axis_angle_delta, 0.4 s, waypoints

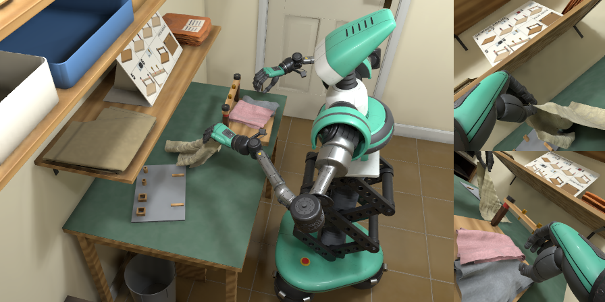R 419 -325 123, 44 38 -82, 62 53 58, 29, tips 15 25 124, 21 69 125, 4 69 125, -12 70 122, -27 71 109. L 533 154 200, 67 -24 -70, -65 25 -71, 0, tips 14 -38 125, 20 -51 126, 4 -47 126, -13 -47 122, -28 -49 109. Base. Camera 165 1366 1286, 18 -72 -67, -97 -25 0

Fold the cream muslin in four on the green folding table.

right position: 0.0 0.1 0.0; rotation: 0.80 -0.59 -0.14 0.1; gripper: 2.9; thumb: 0.0 0.0 0.0; index: 0.0 0.0 0.0; middle: 0.0 0.0 0.0; ring: 0.0 0.0 0.0; little: 0.0 0.0 0.0
left position: -1.6 2.8 0.2; rotation: 0.26 -0.91 -0.31 0.3; thumb: 0.4 -2.4 -1.0; index: -0.1 1.3 -0.5; middle: 0.0 0.5 -0.3; ring: 0.0 -0.1 0.0; little: 0.0 0.0 0.0
base: 0.0 0.0 0.0
